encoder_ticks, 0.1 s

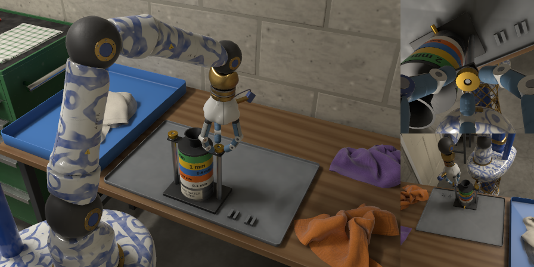R joints -20 15 -20 104 9 64 119, 471 38 204, -3 6 -100, -54 -84 -4, 30, tips 0 -23 147, 20 12 146, -20 12 147. Torso joints 498. Base. Camera -129 -690 912, 49 65 -58, 79 -61 -3
1824,2215,1825,3236,2155,2773,3405,30,0,-23,147,20,12,146,-20,12,147,498,0,0,2048

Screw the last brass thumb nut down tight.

1868,2209,1875,3234,2144,2774,3068,31,0,-23,147,20,11,146,-20,13,147,498,0,0,2048
